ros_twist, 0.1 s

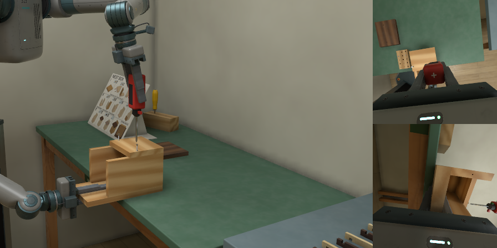R 450 -196 10, 80 60 -1, 0 0 100, 18. L 551 -203 334, 19 14 -97, 61 -79 0, 42. Base. Camera 812 -1563 599, -8 97 -25, 100 8 3

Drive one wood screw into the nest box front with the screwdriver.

right_twist: {linear: {x: 0.000, y: 0.000, z: 0.000}, angular: {x: 0.00, y: 0.00, z: 0.00}}
right_gripper: {position: 0.000}
left_twist: {linear: {x: 0.000, y: 0.000, z: 0.000}, angular: {x: 0.00, y: 0.00, z: 0.00}}
left_gripper: {position: 0.031}
cmd_vel: {linear: {x: 0.000, y: 0.000}, angular: {z: 0.00}}
